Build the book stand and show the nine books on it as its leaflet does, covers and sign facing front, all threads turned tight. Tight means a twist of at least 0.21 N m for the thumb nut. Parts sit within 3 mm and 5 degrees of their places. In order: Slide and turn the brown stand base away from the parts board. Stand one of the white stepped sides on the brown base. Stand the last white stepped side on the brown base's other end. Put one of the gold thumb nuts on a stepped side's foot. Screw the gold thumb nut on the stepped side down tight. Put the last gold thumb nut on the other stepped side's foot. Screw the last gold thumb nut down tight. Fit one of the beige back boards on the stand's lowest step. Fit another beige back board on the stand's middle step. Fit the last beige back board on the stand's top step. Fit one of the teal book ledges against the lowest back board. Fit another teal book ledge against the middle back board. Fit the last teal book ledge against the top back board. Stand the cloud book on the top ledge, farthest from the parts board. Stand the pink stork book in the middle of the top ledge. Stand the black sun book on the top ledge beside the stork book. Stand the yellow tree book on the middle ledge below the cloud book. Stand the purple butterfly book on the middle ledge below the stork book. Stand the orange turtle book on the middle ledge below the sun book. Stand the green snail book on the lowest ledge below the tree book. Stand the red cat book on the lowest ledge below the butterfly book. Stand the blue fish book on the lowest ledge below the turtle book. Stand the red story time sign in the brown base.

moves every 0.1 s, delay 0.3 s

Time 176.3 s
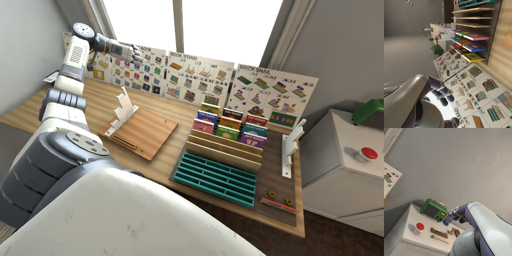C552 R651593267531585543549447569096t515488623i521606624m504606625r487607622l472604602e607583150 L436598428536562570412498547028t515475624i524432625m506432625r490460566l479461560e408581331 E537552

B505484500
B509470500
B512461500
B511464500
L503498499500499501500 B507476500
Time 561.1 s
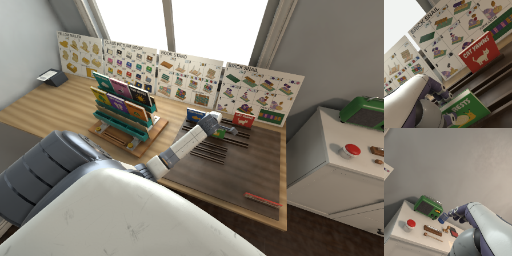C552 R651593267531585543549447569096t515488623i521606624m504606625r487607622l472604602e607582150 L531661380506598518468519407008t515465624i524442625m506442625r490460564l479461558e457632296 E537552

Lr500499497l500500498
hold
L500494501r500499497l500499498
L500484501
L500470501
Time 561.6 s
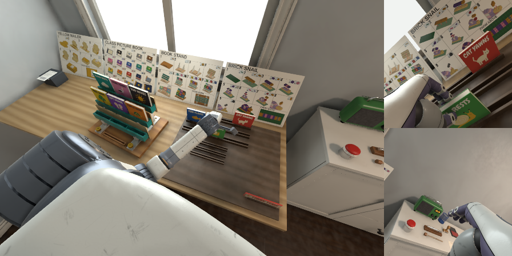C552 R651593267531585543549447569096t515488623i521606624m504606625r487607622l472604602e607582150 L531661380506598518468519407007t515464624i523442625m507442625r490460559l479461554e457632296 E537552

L500458500r500499499l500499499
L500449499
L500443499
L500439500t501483494m499507497r499499499l500499499
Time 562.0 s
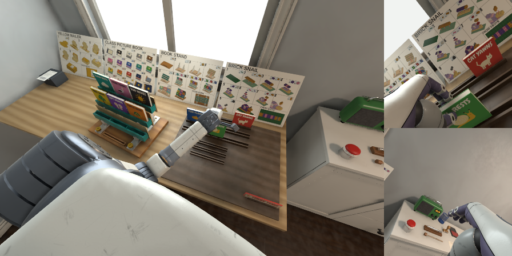C552 R651593267531585543549447569096t515488623i521606624m504606625r487607622l472604602e607582150 L531653380506598518468519407007t515464624i523442625m507442625r490459557l479460552e457631298 E537552

L498439500e513488525
L492439498e511487526
L484442495e506488524
L473448492499501500500
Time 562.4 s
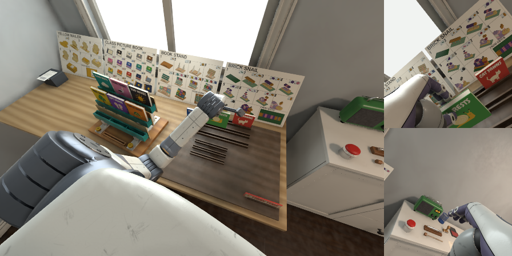C552 R651593267531585543549447569096t515488623i521606624m504606625r487607622l472604602e607582150 L531631380506598519468519407007t515464624i523442625m506442625r490458556l478458551e461629304 E537552

L462455491499502499500
L453466491
L446475492499502500500
L441483495499502500500
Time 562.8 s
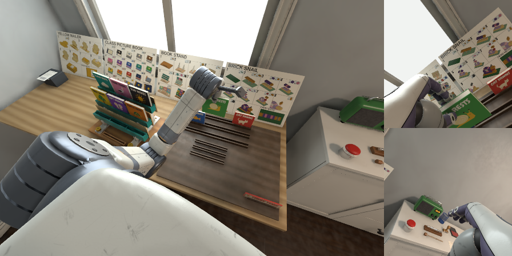C552 R651593267531585543549447569096t515488623i521606624m504606625r487607622l472604602e607582150 L523609377506598518468519407007t515464624i523442625m506442625r490458556l478458551e463624313 E537552

L439490497499502500500
L438495499499502500500
L439497501499502500500
L438498503499502500500
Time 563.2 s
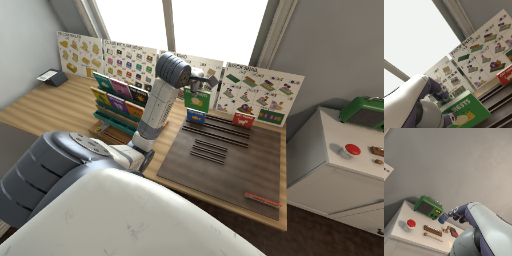C552 R651593267531585543549447569096t515488623i521606624m504606625r487607622l472604602e607582150 L502599374508598517465519408007t515464624i523442625m506442625r490458556l478458551e453623315 E537552

L440499505
L439500507499501500500e459493485
L440499508499501500500e460491486
L439498508499501500500e469492488
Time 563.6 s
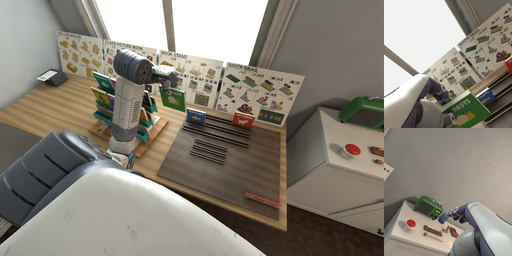C552 R651593267531585543549447569096t515488623i521606624m504606625r487607622l472604602e607582150 L478598374509598516463518409007t515464624i523442625m506442625r490458556l478458551e439623310 E537552

L439499509500501500500e471491488
L441499510500501500500e467488489
L441499511500501500500e471487492
L441498512499501500500e480488498
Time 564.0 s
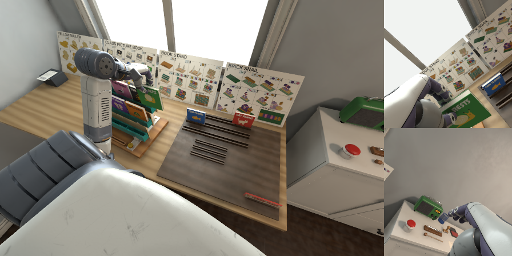C552 R651593267531585543549447569096t515488623i521606624m504606625r487607622l472604602e607583150 L453598377510598515461517409007t515464624i523442625m506442625r490458556l478458551e425621304 E537552

L441499513499501500500
L440499514
L441499514500501501500
L441500514500501501500
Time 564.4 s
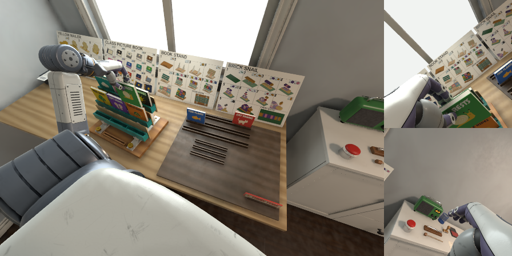C552 R651593267531585543549447569096t515488623i521606624m504606625r487607622l472604602e607582150 L429597381511598514460517410007t515464624i523442625m506442625r490458556l478458551e414616301 E537552

L441502514500501500500
L442506515500501500500
L443512515
L446520515500501501500
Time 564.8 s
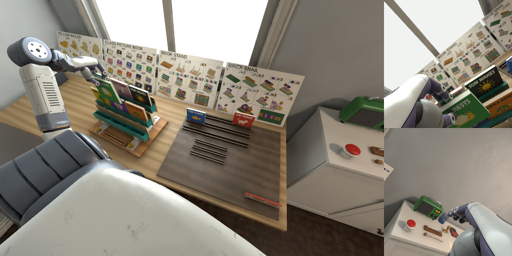C552 R651593267531585543549447569096t515488623i521606624m504606625r487607622l472604602e607582150 L405597386511599513458517411007t515464624i523442625m506442625r490458556l478458551e407609303 E537552

L450530514
L459540512
L470549509500500501500
L481555506
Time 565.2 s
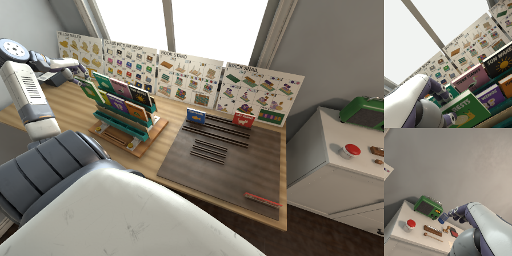C552 R651593267531585543549447569096t515488623i521606624m504606625r487607622l472604602e607582150 L383603392512598513457517411007t515464624i523443625m506442625r490458556l478458551e401601306 E537552

L490557503
L497550501
L500538500
L501522500
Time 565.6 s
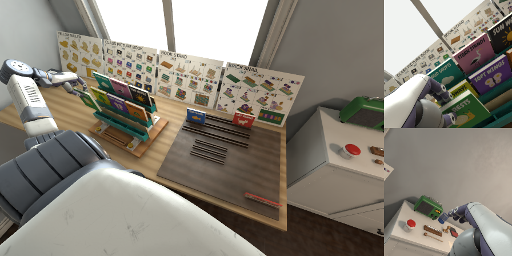C552 R651593267531585543549447569096t515488623i521606624m504606625r487607622l472604602e607582150 L371623395512598513456517412007t515464624i523443625m506442625r490458556l478458551e400598308 E537552

L501510500
L500501500500500500500
hold
L500499500
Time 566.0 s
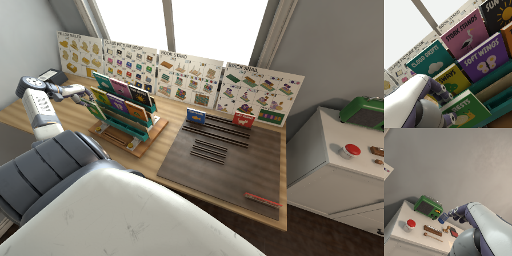C552 R651593267531585543549447569096t515488623i521606624m504606625r487607622l472604602e607582150 L371636395511599513457516411007t515464624i523443625m506442625r490458556l478458551e403602307 E537552

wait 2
L501500501
L502501503
L502501504500500499500
L502501505
L502501505500500499500
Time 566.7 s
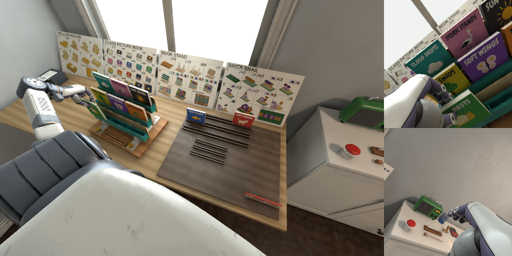C552 R651593267531585543549447569096t515488623i521606624m504606625r487607622l472604602e607582150 L371636395511599513457516411007t515464624i523443625m506442625r490458556l478458551e403602307 E537552

L502501504
L502501504500500499500
L503501504
L503501504
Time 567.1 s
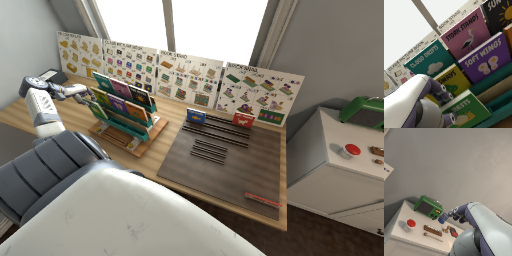C552 R651593267531585543549447569096t515488623i521606624m504606625r487607622l472604602e607582150 L372637397512598513457517411007t515464624i523443625m506442625r490458556l478458551e403601309 E537552

L501503502t501484494i499510496r500499500
L500504501
L500504500
L500502500
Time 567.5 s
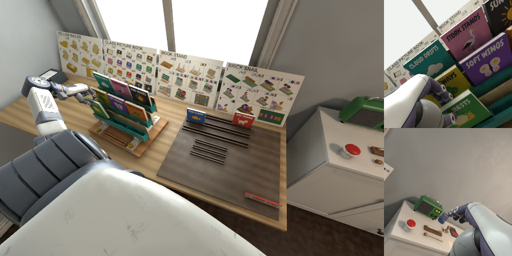C552 R651593267531585543549447569096t515488623i521606624m504606625r487607622l472604602e607582150 L373638399513598513457517411007t515464624i523443625m506442625r490458556l478458551e404600310 E537552

L499502500
L498501501
L498501501
L499501501
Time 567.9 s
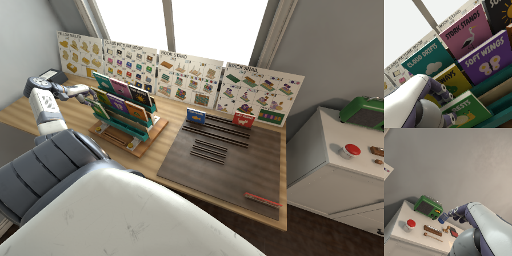C552 R651593267531585543549447569096t515488623i521606624m504606625r487607622l472604602e607582150 L373639399513598512457517411007t514465624i524443625m506442625r490457556l478458551e404600311 E537552

L501503500501500500500
L502504499501500501500
L502506498501500502500
L502505499501500502500
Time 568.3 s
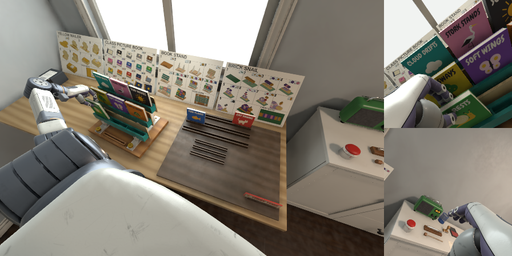C552 R651593267531585543549447569096t515488623i521606624m504606625r487607622l472604602e607582150 L372640399513598512457517411007t514465624i524443625m506442625r490457556l478458551e404600311 E537552

L502506499
L502505499501500501500
L502506499
L502506499501500501500
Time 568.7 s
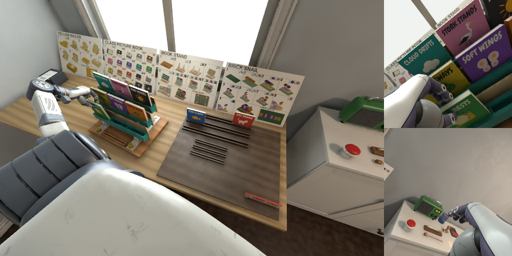C552 R651593267531585543549447569096t515488623i521606624m504606625r487607622l472604602e607582150 L373642399511598514457517412007t514465624i524443625m506442625r490457556l478458551e405602310 E537552

L501506500
L500505500
L500503500
hold
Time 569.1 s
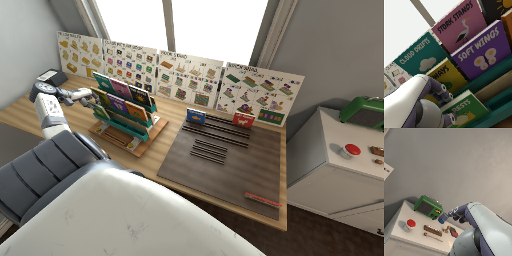C552 R651593267531585543549447569096t515488623i521606624m504606625r487607622l472604602e607582150 L374644399510598515457518412007t514465624i524443625m506442625r490457556l478458551e406604309 E537552

hold
L499501499t502485495i498508497m500506497
Lt501493498i499504499m500503499
L499501499t500501500i500499500m500499500
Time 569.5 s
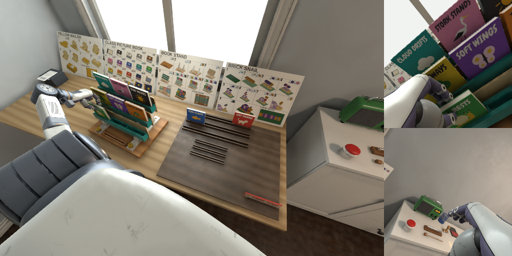C552 R651593267531585543549447569096t515488623i521606624m504606625r487607622l472604602e607582150 L374645399510598515456518412007t514465624i524443625m506442625r490457556l478458551e406604309 E537552

L499501499t500503500i500498500m500497500
Lt500504500i500496500m500496500
hold
Lm500498500
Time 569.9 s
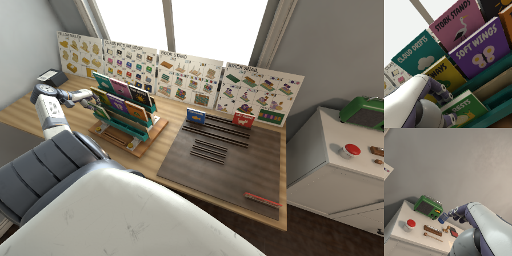C552 R651593267531585543549447569096t515488623i521606624m504606625r487607622l472604602e607582150 L373645399510598515456518412010t515466624i524442625m506441625r490457556l478458551e406604309 E537552

Li500498500m500498500r500501502l500501501
Li500498500
Lt500501500r500500504l501502505
Li500499500r500500504
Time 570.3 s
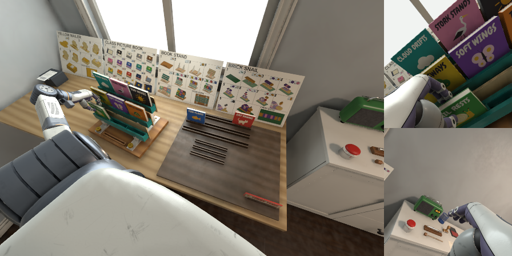C552 R651593267531585543549447569096t515488623i521606624m504606625r487607622l472604602e607582150 L373646398510598515456518412017t515469624i524438625m506438625r490457556l478458551e406604308 E537552

L500494500r500500504
L500483500l500500502
L500470500r500500502l500500502
L500459500
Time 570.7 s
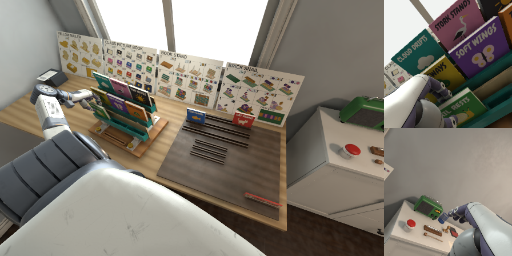C552 R651593267531585543549447569096t515488623i521606624m504606625r487607622l472604602e607582150 L373646398510598515456518412019t515470624i524436625m506436625r490458561l479460556e406604309 E537552

L502450499t500503500i500497500m500497500r500500502l500500502
L506445497r500501501
L513445494r500501501l501500501
L523448490r500501501l501500501
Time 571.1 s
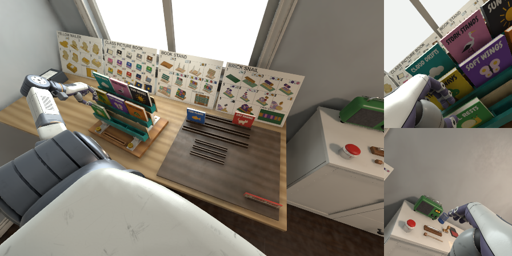C552 R651593267531585543549447569096t515488623i521606624m504606625r487607622l472604602e607582150 L373633398510598515456518412019t515470624i524436625m506436625r490458563l478461558e404603308 E537552

L534458485499500499500
L544469481499499498500r500501501
L551480479
L554490479499499498500
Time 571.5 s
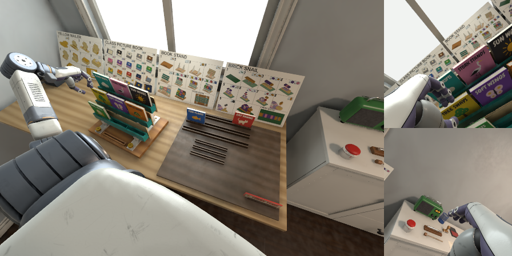C552 R651593267531585543549447569096t515488623i521606624m504606625r487607622l472604602e607582150 L380611396509598515457518412025t514473624i524433625m506433625r490459565l479461559e402601307 E537552

L555497480
L557503481499499498500
L557506482499500498500
L557508483499500497500e524522489
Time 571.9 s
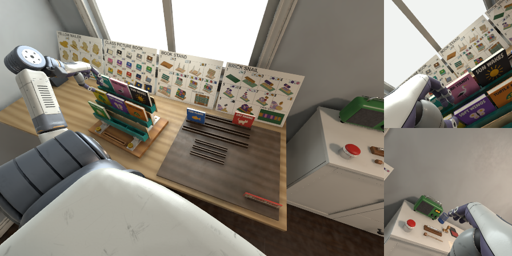C552 R651593267531585543549447569096t515488623i521606624m504606625r487607622l472604602e607582150 L400604388511598515458518411025t515473624i524433625m506433625r490460566l479461560e406609302 E537552

L557508485499499497500
L558508486
L558507488499499498500
L558507489
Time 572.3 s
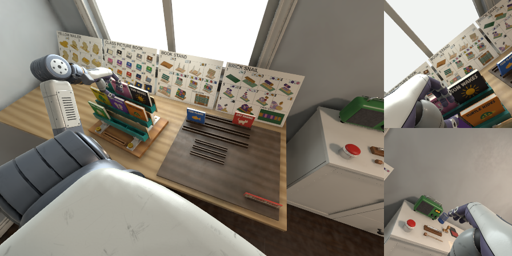C552 R651593267531585543549447569096t515488623i521606624m504606625r487607622l472604602e607582150 L423606381513598514460518410025t515473624i524433625m506433625r490460566l479461560e415618297 E537552

L559507491499499498500
L559507492e525511499
L559507494499499498500
L558507495499499498500
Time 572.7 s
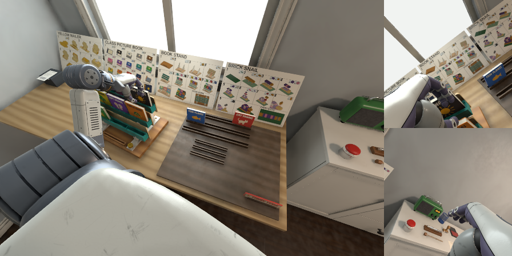C552 R651593267531585543549447569096t515488623i521606624m504606625r487607622l472604602e607582150 L447609376514598513461518409025t514473624i524433625m506433625r490460566l479461560e424624293 E537552

L559507497
L560507498500499498500
L560507500500499498500
L559507502499499498500
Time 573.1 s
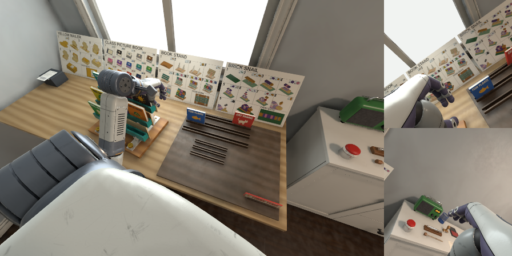C552 R651593267531585543549447569096t515488623i521606624m504606625r487607622l472604602e607582150 L470611374516598512463518409025t514473624i524433625m506433625r490460566l479461560e433628294 E537552

L558507504499499498500e538503509
L559507506
L559507508500499498500
L559507510500499498500e524495516
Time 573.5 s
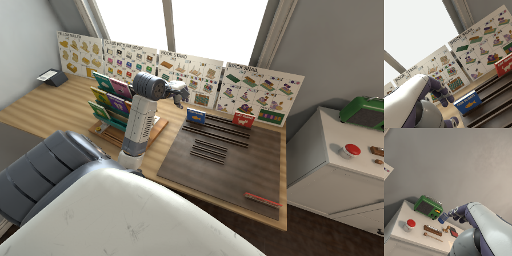C552 R651593267531585543549447569096t515488623i521606624m504606625r487607622l472604602e607582150 L494614375518598512465518408025t514473624i524433625m506433625r490460566l479461560e445630297 E537552

L558507511500499498500e520492519
L556507513500499498500e517489524
L557507515500499498500e523488522
L557508517500499498500e522485526
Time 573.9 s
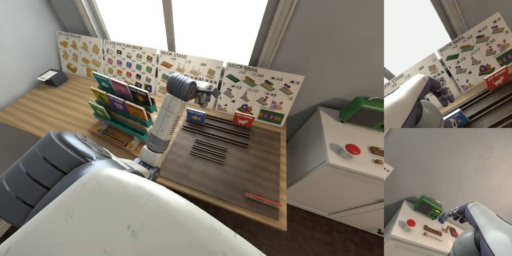C552 R651593267531585543549447569096t515488623i521606624m504606625r487607622l472604602e607582150 L518617379520597511467518407025t514473624i524433625m506433625r490460566l479461560e459630302 E537552

L556509518500499498500e521482527
L555511520499498498500e520480528
L552515522e521478526
L550522522500499498500e520478523
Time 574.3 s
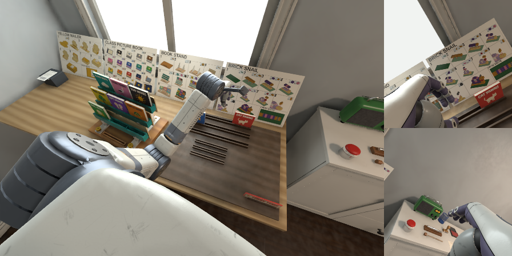C552 R651593267531585543549447569096t515488623i521606624m504606625r487607622l472604602e607582150 L541620385522597511468518407025t514473624i524433625m506433625r490460566l479461560e468625312 E537552

L546530521500499498500e519480519
L539538519e517483515
L529545516500499498500e516489507
L519550512e514496499
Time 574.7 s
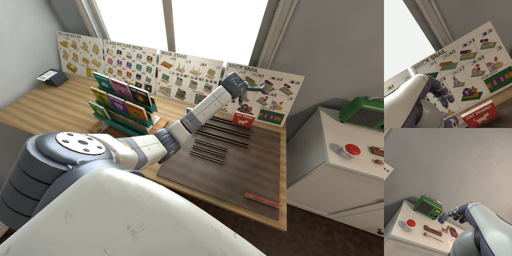C552 R651593267531585543549447569096t515488623i521606624m504606625r487607622l472604602e607582150 L562627394523597511470518406025t515473624i524433625m506433625r490460566l479461560e476616323 E537552

L511546507
L505536503
L500523501
L499511500
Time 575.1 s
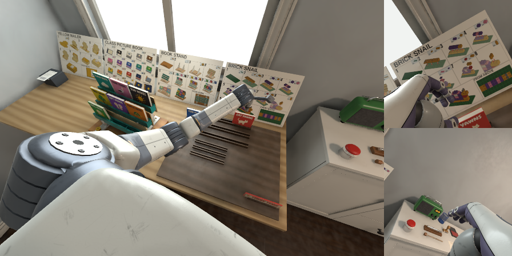C552 R651593267531585543549447569096t515488623i521606624m504606625r487607622l472604602e607582150 L573645399524596511471518406025t514473624i524433625m506433625r490460566l479461560e483611326 E537552

hold
hold
hold
L500509501500500499500
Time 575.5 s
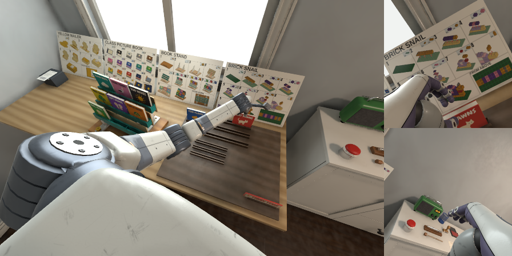C552 R651593267531585543549447569096t515488623i521606624m504606625r487607622l472604602e607582150 L573653400525596511471518406025t514473624i524433625m506433625r490460566l479461560e485612324 E537552

L499519502t501496500i500505500m500504500
L499523501499499499500
L500519501i500505500m500504501
L500511500t500497501i500505500m500504501
Li500505500m500505500
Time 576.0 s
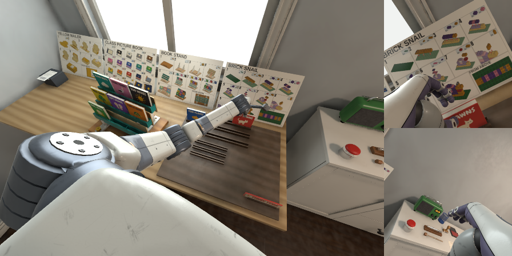C552 R651593267531585543549447569096t515488623i521606624m504606625r487607622l472604602e607582150 L573656400526596511472519406023t515472624i524434625m506434625r490460566l479461560e486612324 E537552

Lt500496500i500506500m500506500
Lt500494500i500506500m500506500
L500500500t500499500i500501500m500506500
Lt500494498i499503498m500502498
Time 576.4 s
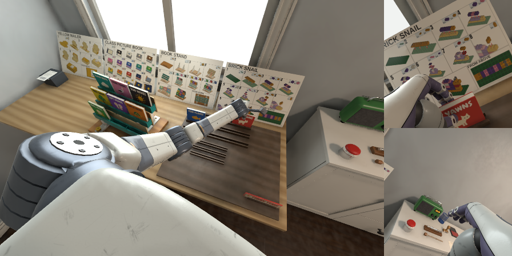C552 R651593267531585543549447569096t515488623i521606624m504606625r487607622l472604602e607582150 L573661400526596511472518406013t515468625i524441626m506440626r490460566l479461560e487612323 E537552

Lt501486495i498506497m499504496r500500498l500500498
Lt502479492i498509496m499507495r500500497
Lm499508496r500500497l501500497
Li498510496m500509496r500500497
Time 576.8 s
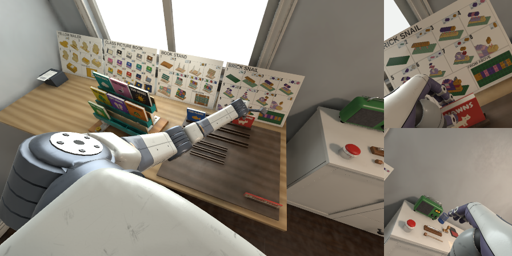C552 R651593267531585543549447569096t515488623i521606624m504606625r487607622l472604602e607582150 L573661401526596511473518406009t515468625i524444626m507444626r490460566l479461560e487612323 E537552

Lt502482494r500500497l501499498
Lr500500497l500500498
hold
L500494500r500499497l500500498
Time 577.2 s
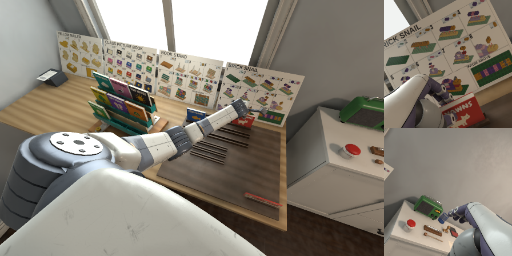C552 R651593267531585543549447569096t515488623i521606624m504606625r487607622l472604602e607582150 L573661400526596511472518406007t515466624i523444625m507443625r490460562l479461556e487612323 E537552

L500485500
L500472500r500499498l500499498
L498460499
L493450497
L487446494t502481493i499509497r500499499l500499499e483497510
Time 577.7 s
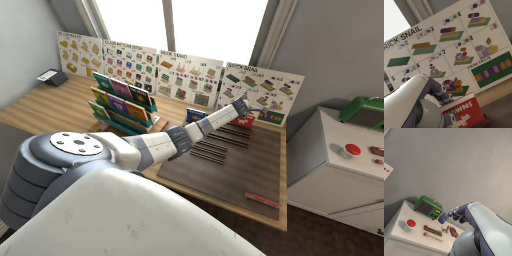C552 R651593267531585543549447569096t515488623i521606624m504606625r487607622l472604602e607582150 L573659400526596511472518406007t515466624i523444625m507444625r490459558l479460553e486612323 E537552

L479447490500501500500
L470451487
L461458484500501501500r499499499
L456464482499501501500
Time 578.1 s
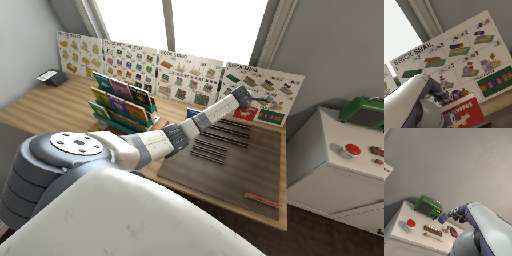C552 R651593267531585543549447569096t515488623i521606624m504606625r487607622l472604602e607582150 L571641399526596511473518406007t515466624i523444625m507444625r490459557l478459552e482612326 E537552

L452471481499501501500
L449476480499502501500
L446481481
L444485481e449501496
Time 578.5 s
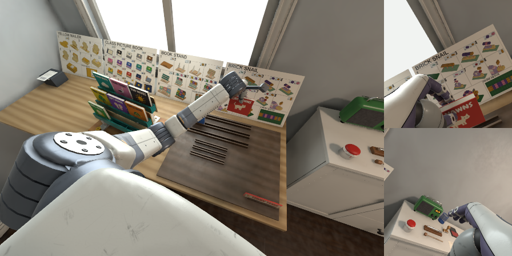C552 R651593267531585543549447569096t515488623i521606624m504606625r487607622l472604602e607582150 L557623393526596511471519406007t515466624i524444625m507444625r490458556l478458551e469613327 E537552

L443487482499501501500
L443487483
L443487485499502501500
L443488486
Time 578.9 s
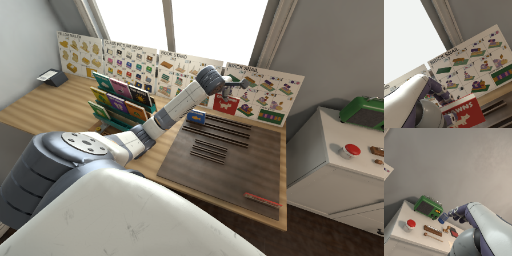C552 R651593267531585543549447569096t515488623i521606624m504606625r487607622l472604602e607582150 L536615385525596511470518406007t515466624i524444625m507444625r490457556l478458551e451615326 E537552

L442488488
L441488489500501500500
L440487491500502501500
L441487492
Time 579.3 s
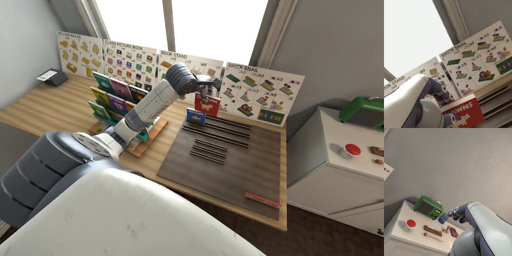C552 R651593267531585543549447569096t515488623i521606624m504606625r487607622l472604602e607582150 L514609378525596510468518407007t515466624i524444625m507444625r490457556l478458551e430612321 E537552

L442487493499501501500
L442487495499501501500
L441487497
L441488498500502501500
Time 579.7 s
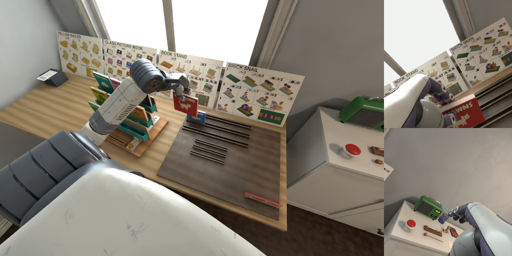C552 R651592267531585543549447569096t515488623i521606624m504606625r487607622l472604602e607582150 L491604374525596510466518408007t515466624i524444625m507444625r490457556l478458551e410607310 E537552

L440488500
L441487502
L442488504499501501500
L442488506
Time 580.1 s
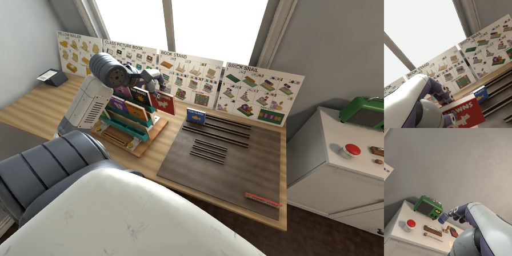C552 R651593267531585543549447569096t515488623i521606624m504606625r487607622l472604602e607582150 L467599372524597509464517408007t515466624i524444625m507444625r490457556l478458551e401606297 E537552

L441488508499502501500
L441489509
L442493511t503481493l500500499
L442498513500501501500
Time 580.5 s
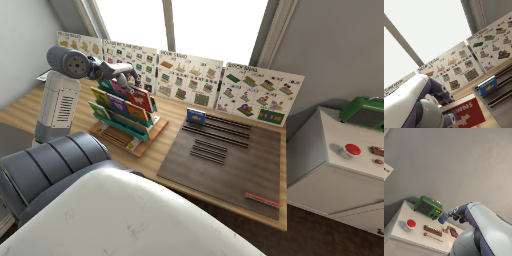C552 R651593267531585543549447569096t515488623i521606624m504606625r487607622l472604602e607582150 L444594372524597508462517409007t515466624i524444625m507444625r490457556l478458551e398606290 E537552

L444506514
L447517515500501501500
L455530514500501501500
L466543512500501501500
